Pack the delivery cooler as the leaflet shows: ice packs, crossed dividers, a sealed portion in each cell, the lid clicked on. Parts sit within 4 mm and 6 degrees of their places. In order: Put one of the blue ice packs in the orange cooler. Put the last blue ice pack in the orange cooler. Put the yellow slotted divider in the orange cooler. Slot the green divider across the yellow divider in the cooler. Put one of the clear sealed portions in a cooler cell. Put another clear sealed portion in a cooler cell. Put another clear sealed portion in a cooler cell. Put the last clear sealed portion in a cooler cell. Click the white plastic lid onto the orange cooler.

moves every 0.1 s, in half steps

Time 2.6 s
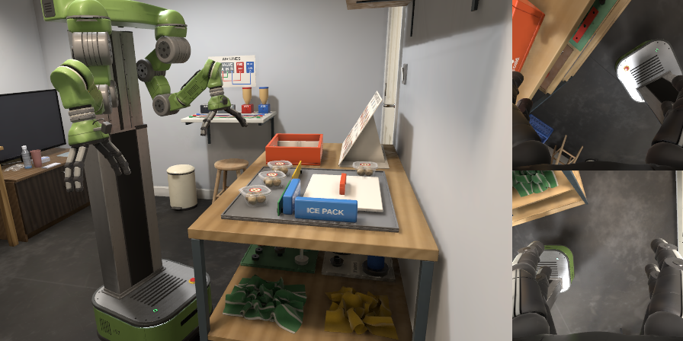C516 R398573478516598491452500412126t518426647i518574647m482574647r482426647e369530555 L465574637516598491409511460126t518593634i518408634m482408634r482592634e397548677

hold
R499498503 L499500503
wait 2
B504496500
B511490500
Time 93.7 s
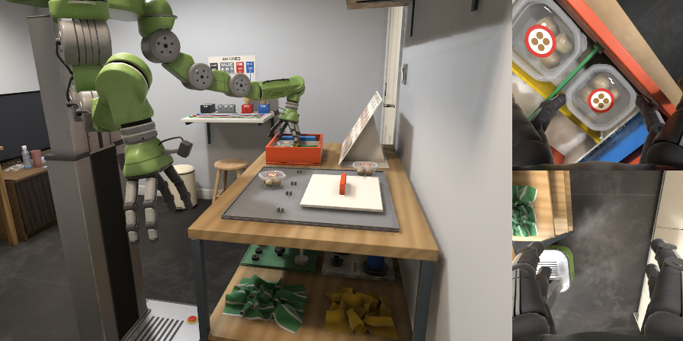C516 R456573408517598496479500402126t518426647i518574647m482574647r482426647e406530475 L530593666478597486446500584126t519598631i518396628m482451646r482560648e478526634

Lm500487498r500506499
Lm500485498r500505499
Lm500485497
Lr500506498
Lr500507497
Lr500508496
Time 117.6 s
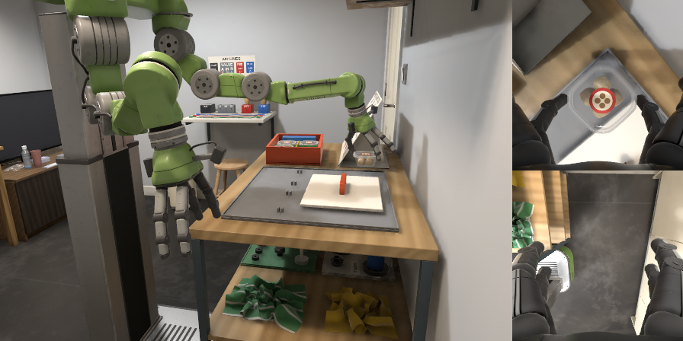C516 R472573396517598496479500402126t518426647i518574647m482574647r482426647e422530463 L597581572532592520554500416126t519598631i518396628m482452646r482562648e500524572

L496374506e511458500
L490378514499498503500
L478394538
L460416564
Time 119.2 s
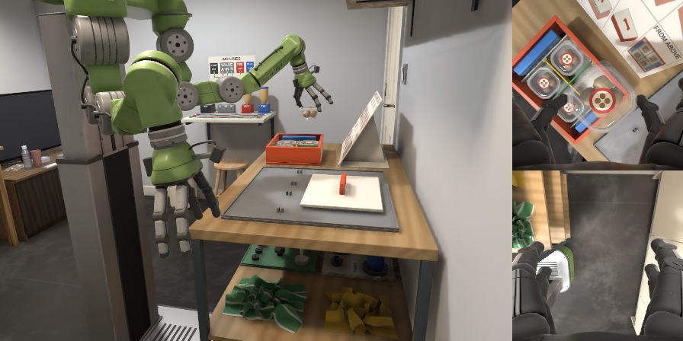C516 R471573397517598496479500402126t518426647i518574647m482574647r482426647e422530463 L555552640532593520554499416126t519598631i518396628m482452646r482562648e474528600

L476602534501498502500
L490606514
L496592501
L497566499
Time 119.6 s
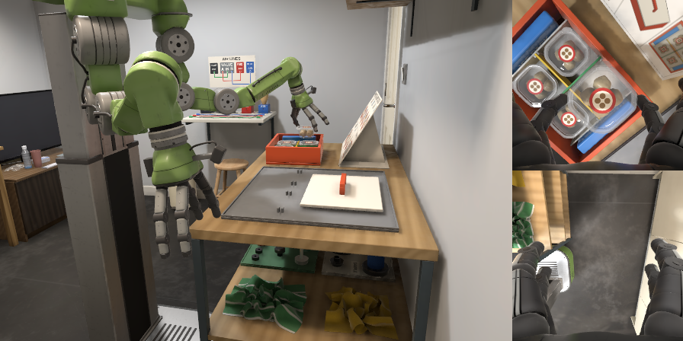C516 R472573397517598496479500402126t518426647i518574647m482574647r482426647e422530463 L554571643531593520555500417126t519598631i518396628m482452646r482562648e468539600

L497534499
L497510499
hold
L497498499
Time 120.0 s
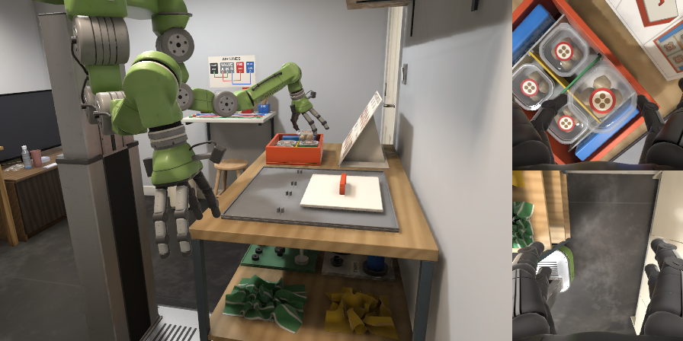C516 R472573397517598496479500402126t518426647i518574647m482574647r482426647e422530463 L554575643531593521555500417126t519598631i518396628m482452646r482562648e467541599

hold
hold
hold
L497498499
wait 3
L500512500
L500526500502502499500
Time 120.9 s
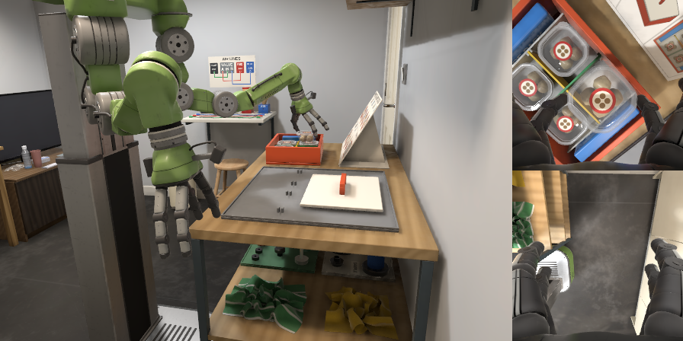C516 R472573397517598496479500402126t518426647i518574647m482574647r482426647e422530463 L554577642531593521555500417126t519598631i518396628m482452646r482562648e467541599

L498540501
L498548501
L498552501
L498548501
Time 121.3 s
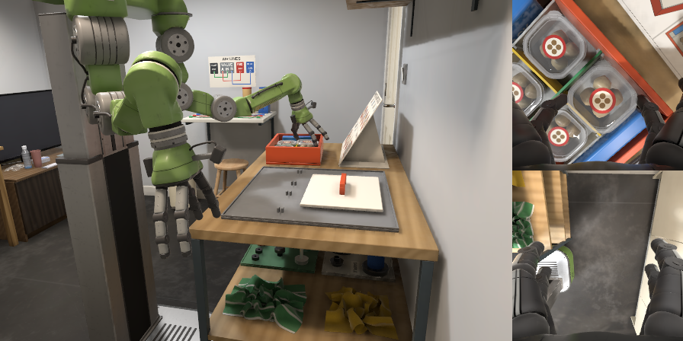C516 R472573397517598496479500402126t518426647i518574647m482574647r482426647e422530463 L554587643531593521554501416126t519598631i518396628m482452646r482562648e466545599

L497540499
L496528500
L497514499
L498504501
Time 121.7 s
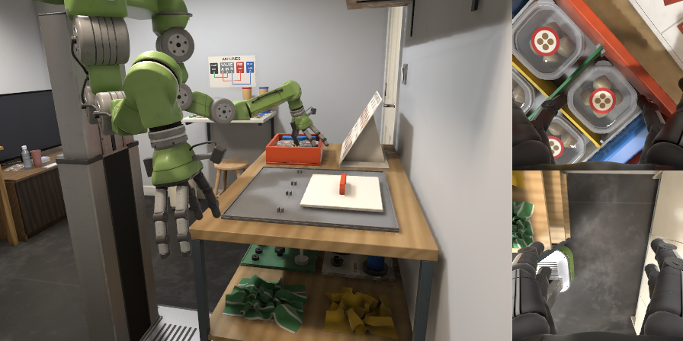C516 R472573397517598496479500402126t518426647i518574647m482574647r482426647e422530463 L554593642531593521554501416126t519598631i518396628m482453646r482562648e465547598

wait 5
L496500501
hold
hold
Lm500496500r500504500
Lm500492500
Lm500489500r500504500
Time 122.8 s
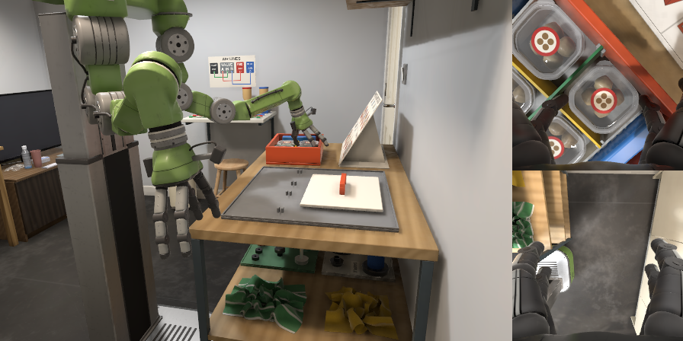C516 R472573396517598496479500402126t518426647i518574647m482574647r482426647e422530463 L554593642531593521554501416126t519598631i518396628m482452647r482565648e465547598

Lm500487499r500503500
Lm500486498r500504500
Lm500485497r500505499
Lr500506498
Lr500508497
Lr500509495
Lr500508496
Lm500487498r500508496
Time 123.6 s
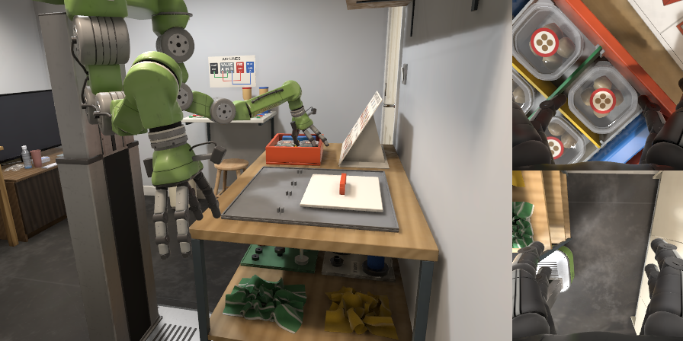C516 R472573396517598496479500402126t518426647i518574647m482574647r482426647e422530463 L554592642531593521554501416126t519598631i518396628m482449646r482565647e465547598

Lm500488498r500509496
L494498502r500510497
L494478502m500489499r500507499
L492456503r500502501
L494440502m500491499r500499502
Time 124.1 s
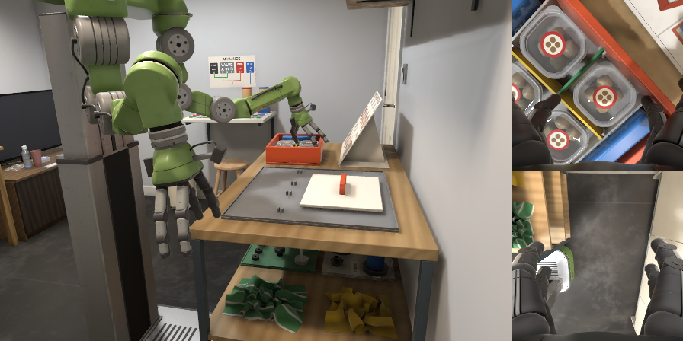C516 R472573397517598496479500402126t518426647i518574647m482574647r482426647e422530463 L553589643531593521554501416126t519598631i518396628m482442646r482569647e465546598

L497438499m500503500e510484505
L499460498m500508501r500498500
L500484500m500508501r500500499
hold
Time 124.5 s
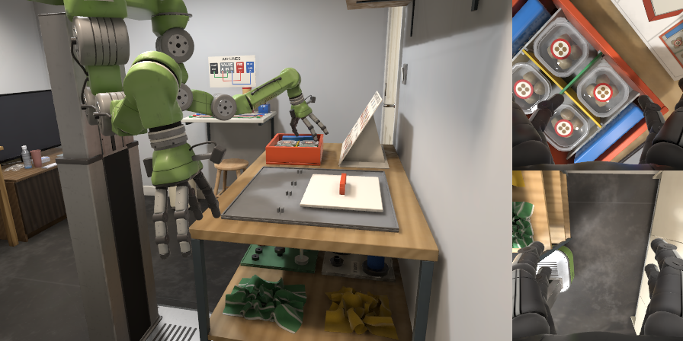C516 R472573396517598496479500402126t518426647i518574647m482574647r482426647e422531463 L553580643531593521554501416126t519598631i518396628m482447646r482566648e466544599

hold
L502496476500502500500t500489508i500504503m500483501r500504500
L504494447498506501500t500483511i500511506m500482500r500504499
L509490414499514503500t500480513i500514509
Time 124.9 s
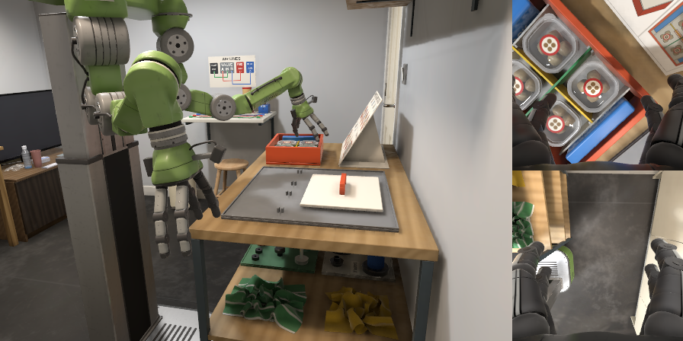C516 R472573397517598496479500402126t518426647i518574647m482574647r482426647e422531463 L554580638532593520553501415126t519589637i518401631m482435647r482570647e466544597

L511490391500518504500t500484509i500511507
L515488377500522506500t500488506i500511508
L513490374500526506500t500492502i500511507
L514490369501528504500t500501500i500514508
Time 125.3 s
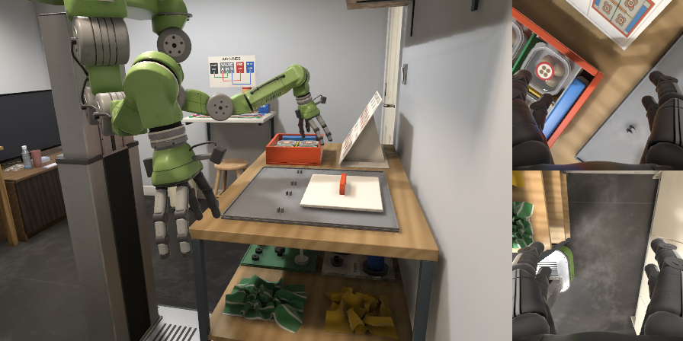C516 R472573396517598496479500402126t518426647i518574647m482574647r482426647e422531463 L557577610531594516537503407126t519571647i518417641m482430646r482571646e465542589

Re500498500 L514494369500530500500t500502500i500514506e501506463
L513496372500532496500t500501500i500511504
L513496372501532491500t500497500i500503502
L512500370501532485500i500503501r500499500
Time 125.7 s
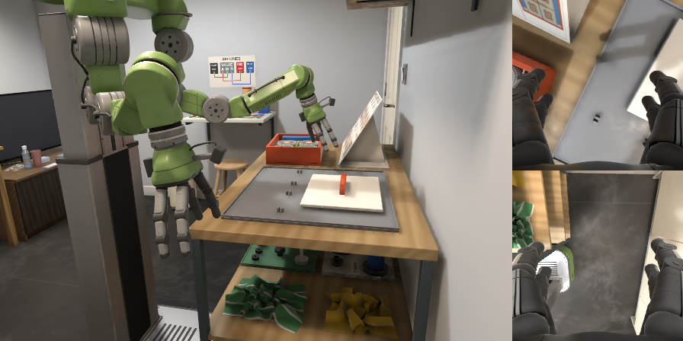C516 R472573396517598496479500402126t518426647i518574647m482574647r482426647e422530463 L561577582538592510515504401126t519571647i518427646m482430646r482571646e464544582

L512502370499532481500t500497501i500508502m500506502r500493502
L511504372497532475500t500499500i500502500m500499500r500500501
L513504372494530472500m500499500r500501500
L513510372493530470500i500497499
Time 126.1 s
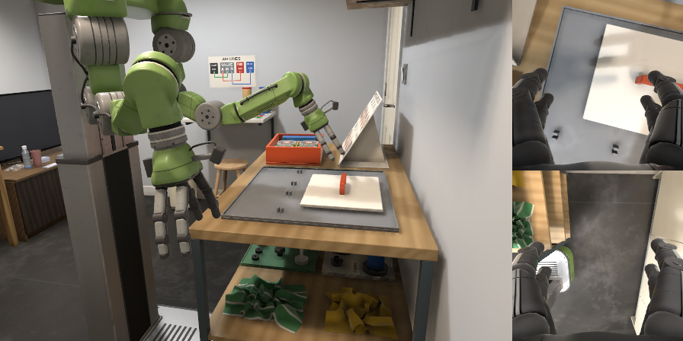C516 R472573396517598496479500402126t518426647i518574647m482574647r482426647e422530463 L563577558552586500496503400123t519570647i518431647m482431647r482569647e460548576

L513512374493528470500
L511514379492524471500
L510512388490522474500
L508510412492516479500
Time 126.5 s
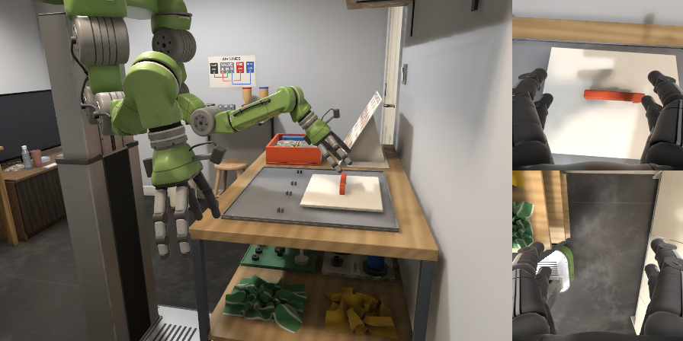C516 R472573396517598496479500402126t518426647i518574647m482574647r482426647e422530463 L567580529567573485477501403124t519570647i518430647m482430647r482570647e457553571

L508506440495510487500
L503504469495506493500
L501500491
hold
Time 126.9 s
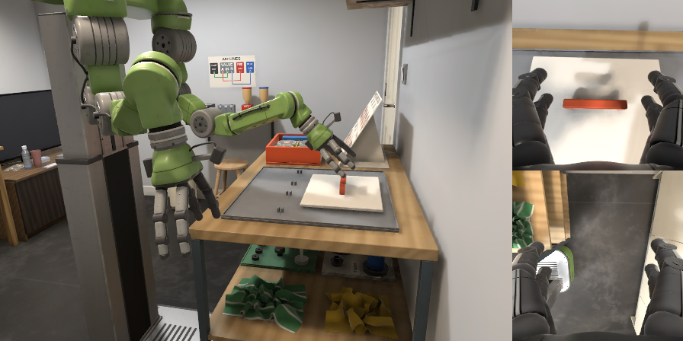C516 R472573396517598496479500402126t518426647i518574647m482574647r482426647e422530463 L567581522569570481474500403124t519570647i518430647m482430647r482570647e457554569

hold
hold
hold
L501498504
hold
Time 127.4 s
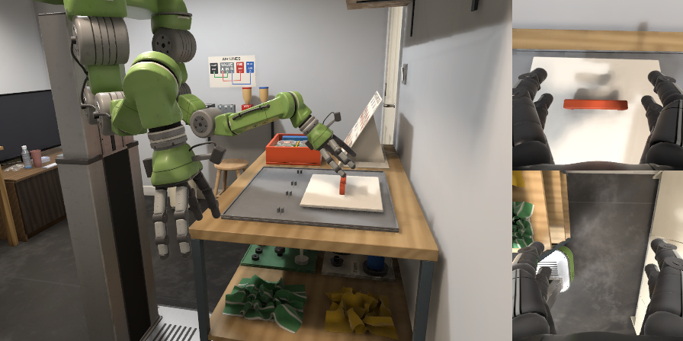C516 R472573396517598496479500402126t518426647i518574647m482574647r482426647e422530463 L568581523569570481474499403124t519570647i518430647m482430647r482570647e457554569

L500498504
hold
hold
L499510503
L497524503
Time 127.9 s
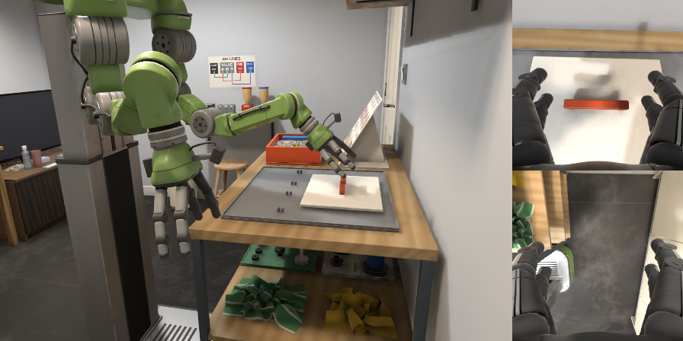C516 R472573396517598496479500402126t518426647i518574647m482574647r482426647e422530463 L568582523569570481474499403124t519570647i518430647m482430647r482570647e457554569

L497538503502500499500
L499544503
L499540503
L497528503
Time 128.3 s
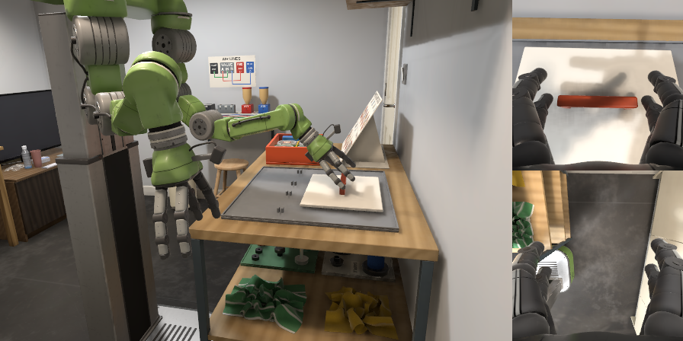C516 R472573396517598496479500402126t518426647i518574647m482574647r482426647e422530463 L568591523569570482474500403124t519570647i518430647m482430647r482570647e456556570

L497514503
hold
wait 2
Lt500493500i500506500m500505500r500495500
Lt500488500i500511500m500511500r500489500
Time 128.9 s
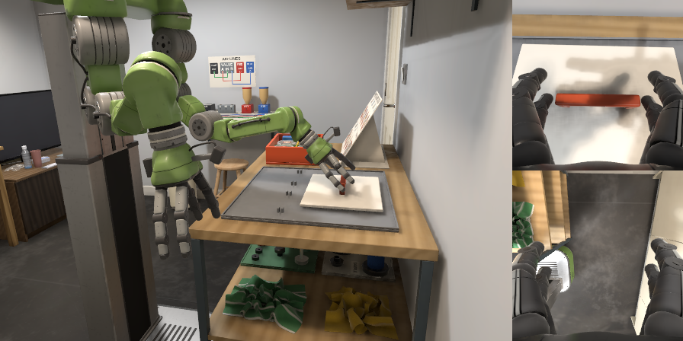C516 R472573396517598496479500402126t518426647i518574647m482574647r482426647e422530463 L568592523569570481474500403122t519568647i518431647m482431647r482569647e456556570

Lt500488500i500512500m500511500r500488500
Lt500492500i500511500m500511500r500489500
Lt500495500i500505500m500499500r500502500
Lt500501501i500503501m500504501r500495501
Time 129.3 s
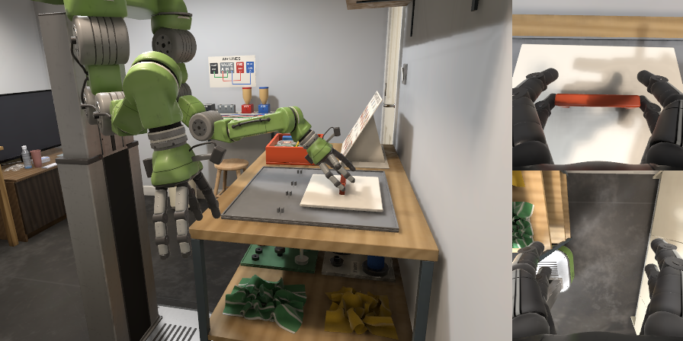C516 R472573396517598496479500402126t518426647i518574647m482574647r482426647e422530463 L568592523569570482474500403095t519556647i518444647m482439646r482562646e456556570

Lt500496502i500517501m500521502r500479502
Lt500483502i500535498m500540499r500459499
Lt500472500i500547492m500553494r500446494
Lt500478499i500533493m500551494r500448495
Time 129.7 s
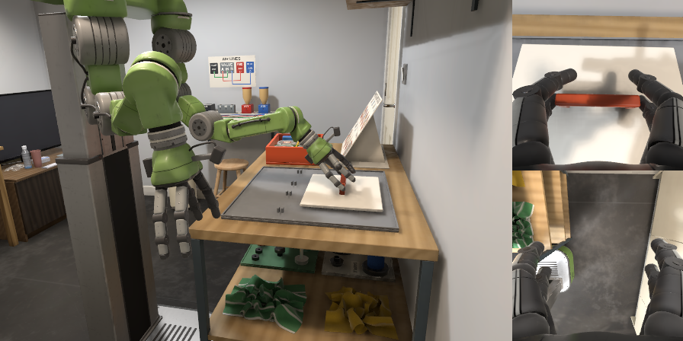C516 R472573396517598496479500402126t518426647i518574647m482574647r482426647e422530463 L568592523569570482474500403063t519546649i518466647m482441647r482561647e456556570

Lt500519498i500472501m500506500r500493500
Lt500522498m500506499r500492499
Lt500519498m500508499r500491500
Lm500510500r500489501
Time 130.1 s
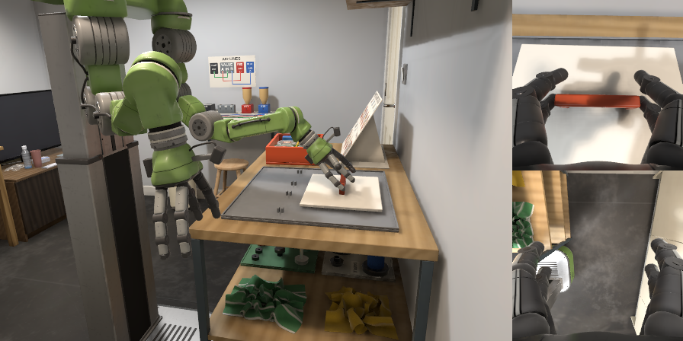C516 R472573396517598496479500402126t518426647i518574647m482574647r482426647e422530463 L568592523569570482474500403086t519553647i518451648m482439646r482561645e456556570

Lm500512501r500487501
Lm500513501r500486501
Lm500514501r500485501
Lm500515501r500484501
Lm500517501r500483501
Lm500518501r500481501
